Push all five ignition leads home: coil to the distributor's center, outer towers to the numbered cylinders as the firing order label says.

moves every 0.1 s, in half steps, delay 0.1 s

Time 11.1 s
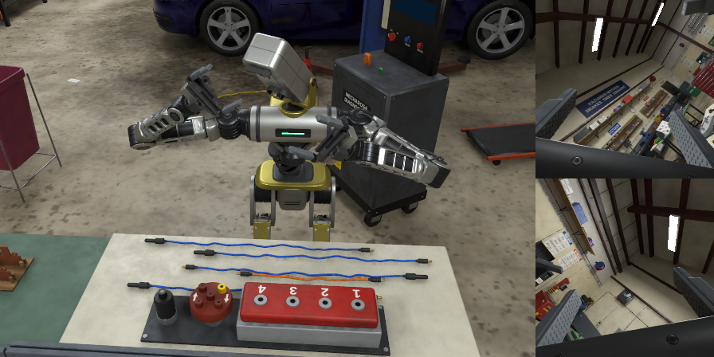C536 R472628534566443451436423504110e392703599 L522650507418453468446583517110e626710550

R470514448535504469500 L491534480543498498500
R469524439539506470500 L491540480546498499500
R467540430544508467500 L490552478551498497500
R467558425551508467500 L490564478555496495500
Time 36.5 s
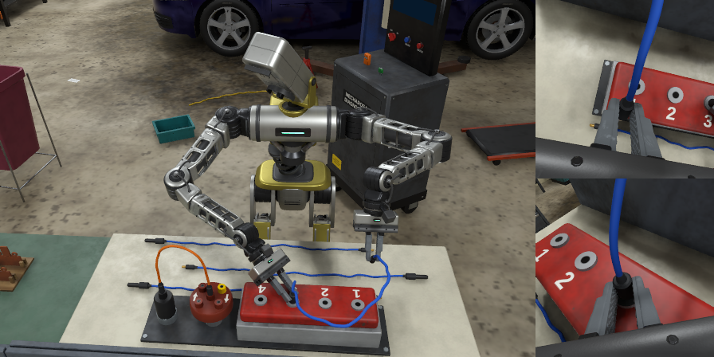C536 R516759470560553441430499428019e430718549 L569729477497591458400500507014e623687549

R500522500504500505500e505496496
R500510500503500503500
R500502500
R500496500501500502500
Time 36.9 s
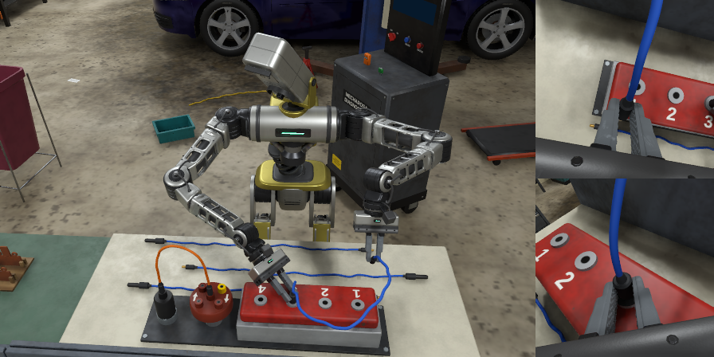C536 R516759470560553441430500428019e429717549 L569730476497591458400500507014e623687549

R500494500
hold
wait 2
R500496500501500502512
hold
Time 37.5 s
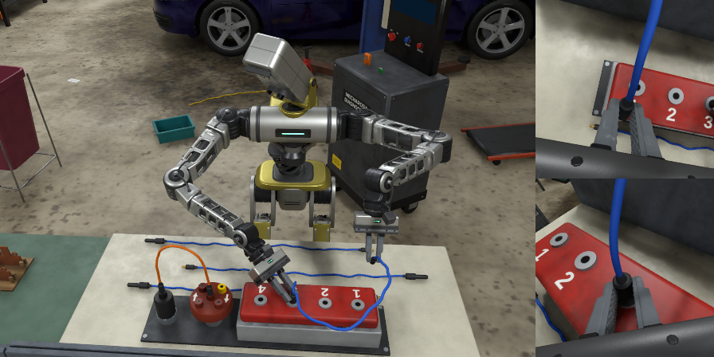C536 R516759470560554441430500428019e429717549 L569730476497591458400500507014e623687549

R498504501
R495504504500500500500
R483490516
R464474533 L496500502
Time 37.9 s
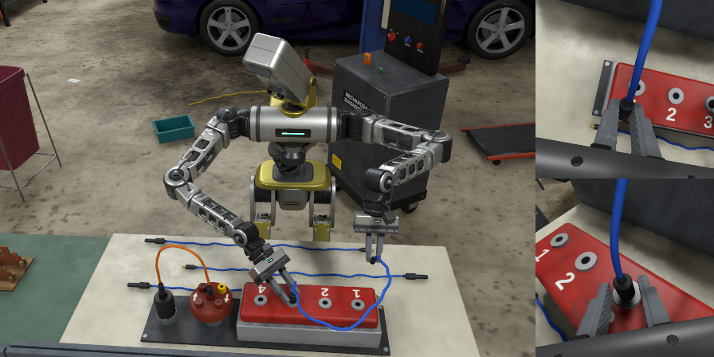C536 R516758470560554441430499428031e429717549 L569730476497591458400500507014e623687549

R440462548502498505500 L474496510
R420462557505496511503 L447494519
R404472560508494518500 L421494529499502498500
R394486558513490525500 L402494535e452480471
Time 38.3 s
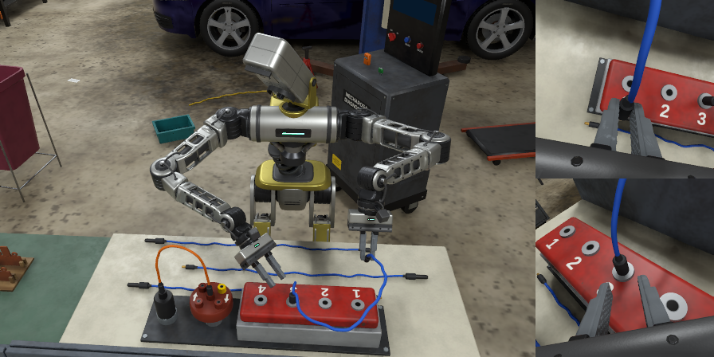C536 R504751479558557443431498428035e416711557 L564729478497591458400499507014e621686547

R389494556516488530500 L389494536498504501500
R386496555515488533505e455462555 L386496535498504501500
R386498553515486535500e462466552 L386500535500506500500
R386498553518486536500e467474550 L387500531498508501500
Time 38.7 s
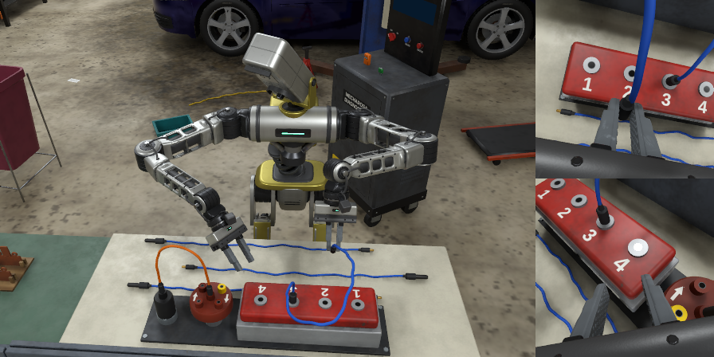C536 R480748492548574453438491422039e404702570 L540728486496590457400500509014e608682540

R384498554518486536500e473482552 L386502529498510501500
R384496554516486537504e476484550 L384504525498510501500
R382496555516486537500e481482546 L383514517496512502500
R381496553516488537500 L383520504493514503500
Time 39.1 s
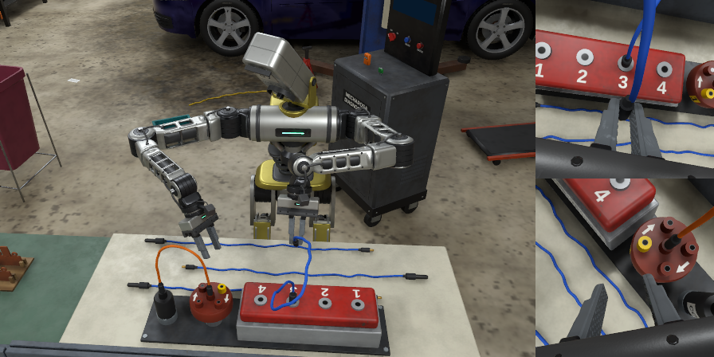C536 R455747504531589467449486415043e397698582 L515729493493590457401500516014e589680534

R381494553516488537500 L387526487489516505500
R381492553518486536504 L390534470485518505500e411524498
R380492551518486536500 L396542454483518505500e418528503
R381494553516488537500 L405546444481518506500
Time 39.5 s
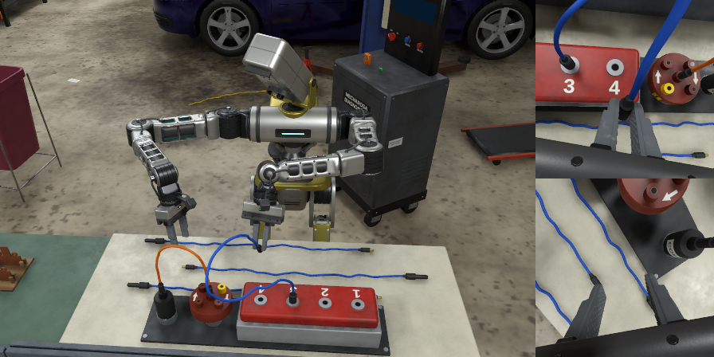C536 R429745516508598480462485409047e394696592 L490735491486586452404500527014e568685533

R379496554517488538500 L416548439479518507500
R382500550518486540504 L427544438479516507500
R393514541519484542500 L444534448484512507500
R409532532521484543500 L465522465489508505500
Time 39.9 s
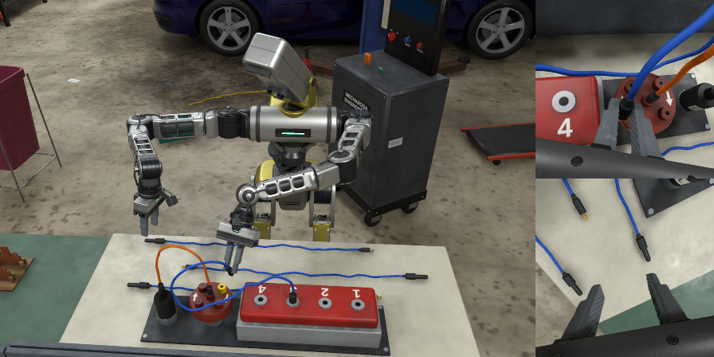C536 R403745528482598492475487404051e392697601 L470745479476578443408500539014e551695535

R432548519519484544500 L485510481492506501500
R456554509519486542500 L498504490
R478548501515490533500 L503500497500500500500
R490536498510492522500
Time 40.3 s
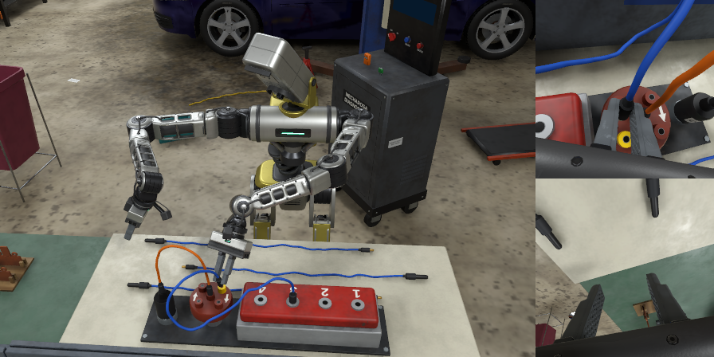C536 R388754533453588502489497401051e392698600 L465748474471574440410501543014e546698537

R495518498
hold
L500500500
R502500499
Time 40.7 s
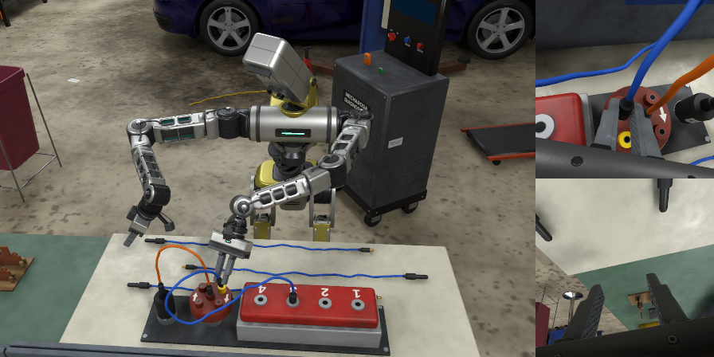C536 R387759532444583504493500400051e392700596 L465748474472575440410500543014e546698537

hold
L498502496497500503500
L498508490488500508500
L496512482481498511500
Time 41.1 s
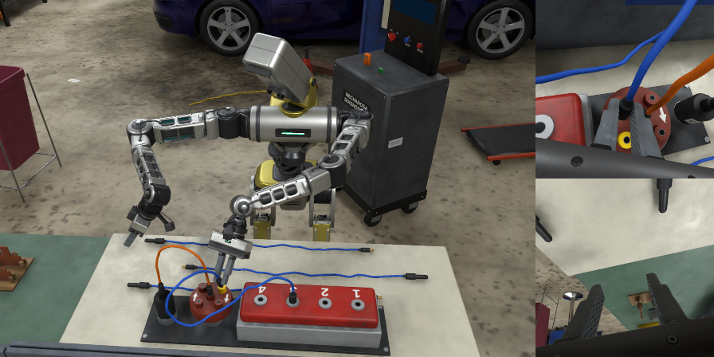C536 R387759532444583504493500400051e392699596 L465748474471574439410500543014e547699537

L493516479473498514500
L494518481473500514500
L496522486482502513500e505518498
L499518492488500508500
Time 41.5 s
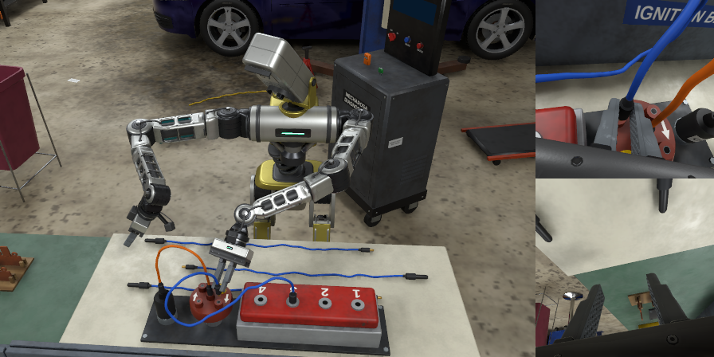C536 R387759532444583504493500400051e392700596 L464751470465559427409499542014e549703536

L498508496495500502500
hold
hold
hold
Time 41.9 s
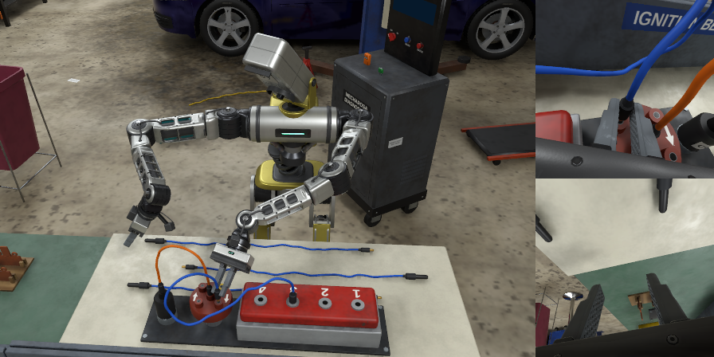C536 R387759532444583504493500400051e392700596 L464754469463554424410498543014e549704536

L500508500501500497500
L500514500502498495500
L500514500503498497500
L500512500
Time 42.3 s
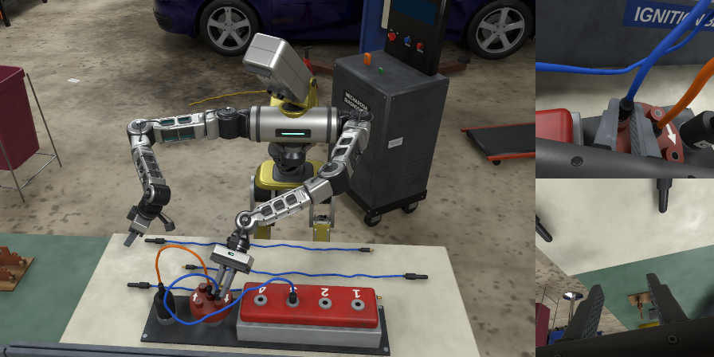C536 R387759532444583504493500400051e392700596 L464755469464555425409499542014e547705537

L501516502
R500500500501500502500 L500522500502500499500
L500524500
L500528500504500498500
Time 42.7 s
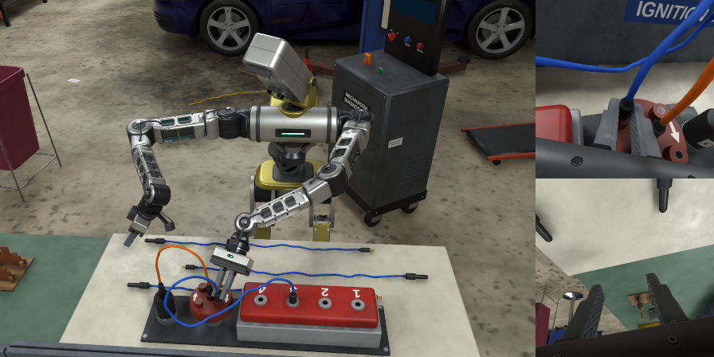C536 R387758532444583504493500400051e392700596 L464757469465556425409500542014e547707537

L500534500505500498500
L502534499
R498504496 L502536499
hold
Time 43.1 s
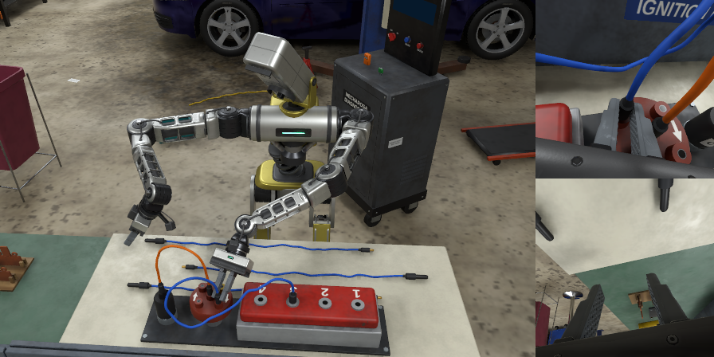C536 R387758533443582504493500400051e393700596 L464758469465555424409500542014e546708538

hold
hold
L502524499506500499500
L502512499504500500500
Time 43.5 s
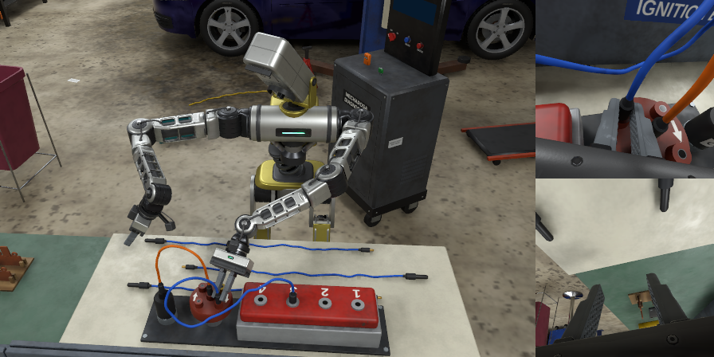C536 R387758533443582504493500400051e393700596 L464758469465555424409500542014e546708538

L500504500
L500498500
L500496500502500499500e500490500
Le498488501
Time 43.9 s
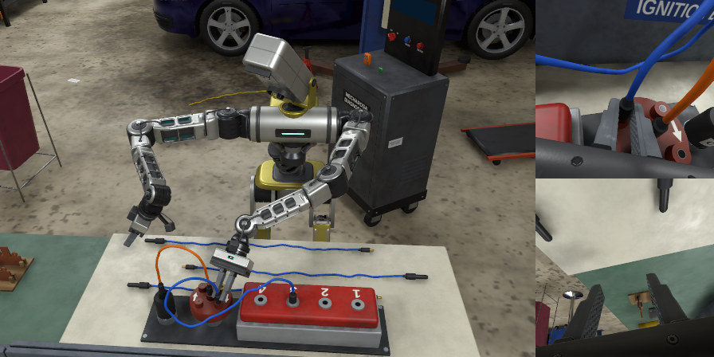C536 R387759532444582505493500400051e393700596 L464758469465556425409500542014e547708537

hold
hold
R507500501 L501496502500500500510
R514498502 L501498502
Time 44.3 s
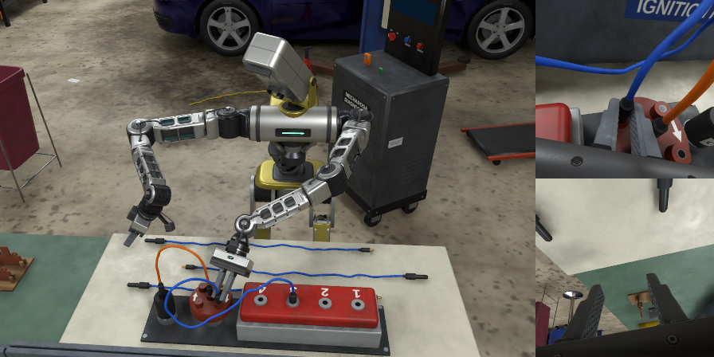C536 R387759532444582504493500400051e393699596 L464758469465556425409500542014e546707537

R521498502 L503502501
R524500500 L503504503
R529498502 L509488520
R532498503 L522470540
